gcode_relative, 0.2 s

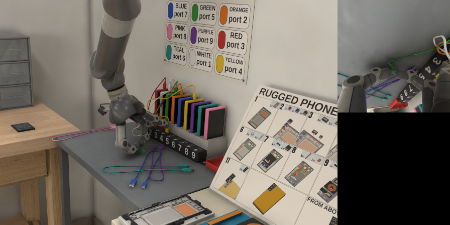R 621 -121 21, 24 -26 -93, 97 5 24, 9, tips 0 -18 158, 30 122 159, 0 15 160, -30 124 158. Base. Camera -263 -810 473, 80 53 -29, 56 -83 4

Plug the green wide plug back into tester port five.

G91 G1 X-0.3 Y-0.2 Z-4.5 A0.0 B-0.2 C0.0 S9.1
